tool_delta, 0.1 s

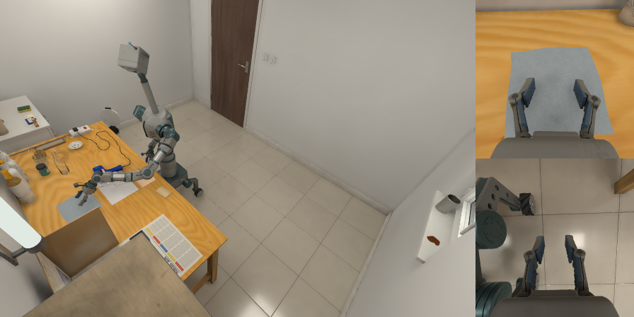R -854 1842 1817, -29 91 -31, -74 -1 67, 38. L -994 1380 950, -58 64 -50, -65 0 76, 70. Base. Camera 2193, 6 68 73, 100 -9 0

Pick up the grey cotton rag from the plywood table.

R500500500 L488502523500500500500 B500500500
